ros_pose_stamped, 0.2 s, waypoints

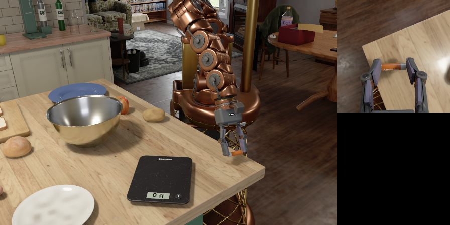R 580 0 47, 52 15 -84, 27 -96 0, 49. Camera 1441 -211 586, -91 1 -43, 2 100 -2
pose: {position: {x: 0.5799, y: 0.0001, z: 0.0474}, orientation: {x: -0.951, y: -0.131, z: -0.278, w: 0.040}}
gripper: {position: 0.0490}

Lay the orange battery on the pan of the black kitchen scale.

pose: {position: {x: 0.5984, y: -0.0456, z: 0.0644}, orientation: {x: -0.958, y: -0.056, z: -0.282, w: 0.017}}
gripper: {position: 0.0394}
